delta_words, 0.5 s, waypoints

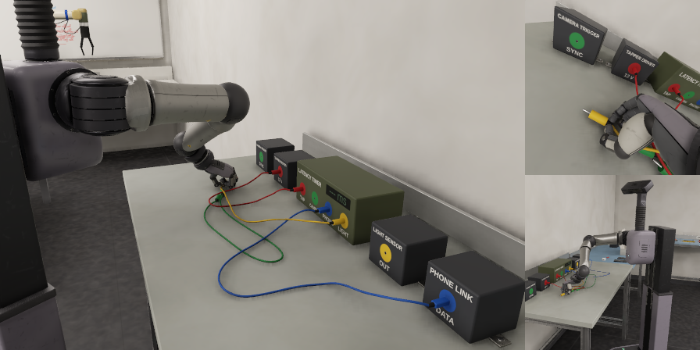R -118 473 1221, 1 94 35, 100 -1 -2, 0, tips 14 30 91, 16 46 92, 6 37 62, -8 34 55. Base. Camera 1292, 0 33 94, 100 1 0

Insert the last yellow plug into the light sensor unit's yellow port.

R right 1 up 21 near 2 open 1t502511495i502489494m500500495r500500496 B500500500
